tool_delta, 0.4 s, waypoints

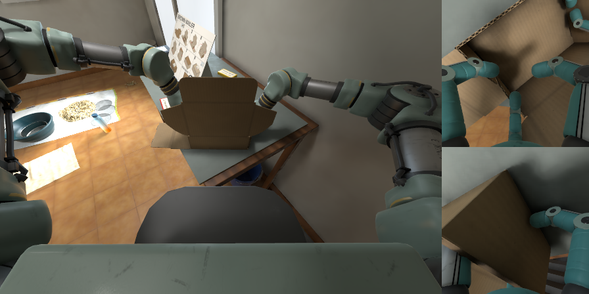R 89 467 427, -45 89 -5, 46 19 -87, 20, tips 0 -13 131, 24 16 131, -11 5 130. L -89 404 421, 42 91 0, 91 -42 -3, 48, tips 0 32 132, 28 -16 133, -27 -16 133. Base. Head 0 54. Camera 495, 0 81 59, 100 0 0

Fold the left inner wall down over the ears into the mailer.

R506505519499496502486t500502499i494495500m502500500 L501498506499499499503i500499500m498498501 B500500500 E499500
